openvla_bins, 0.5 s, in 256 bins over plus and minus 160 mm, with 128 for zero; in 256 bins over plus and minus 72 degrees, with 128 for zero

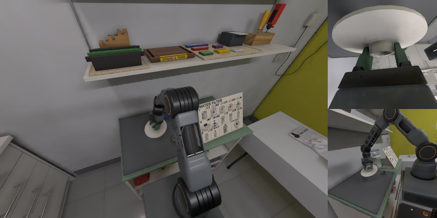R -66 119 778, -21 87 45, 63 47 -62, 55. Base. Camera 744, 0 -73 -68

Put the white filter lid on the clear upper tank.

149 93 119 124 106 98 124 128 128 128
